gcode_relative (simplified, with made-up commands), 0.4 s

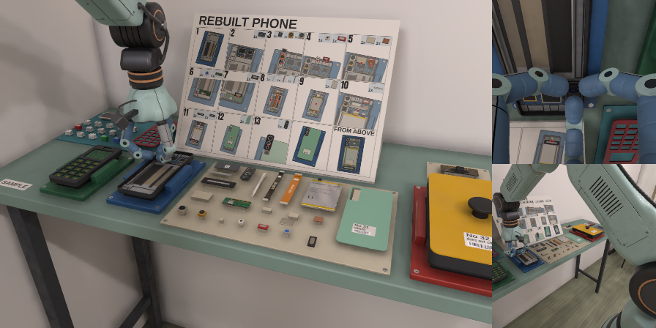R 528 119 26, 1 1 -100, 44 90 1, 12, tips 0 -15 132, 12 7 133, -12 7 133. Camera -39 -345 397, 79 38 -48, 42 -91 -2

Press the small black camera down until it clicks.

G91 G1 X0.5 Y-0.1 Z22.5 A0.0 B0.0 C0.0 S13.1
M100 (middle) -0.9 -0.1 0.0
